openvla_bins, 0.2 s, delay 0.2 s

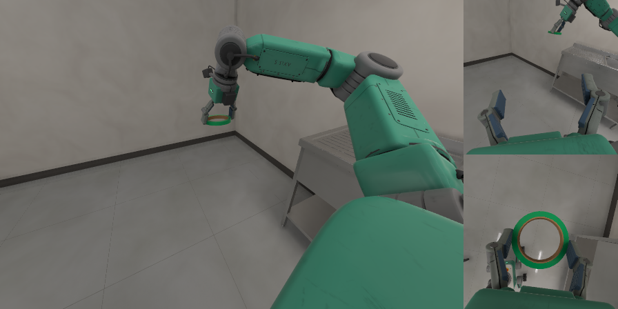R -47 -124 533, -21 58 79, 87 -26 42, 89. L -361 127 208, 47 -30 83, 84 -11 -52, 116. Base. Head -45 32. Camera 570, 0 -85 -53

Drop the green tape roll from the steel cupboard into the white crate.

128 128 128 128 128 128 153 128 128 128 128 128 128 255 163 134 132 128 128
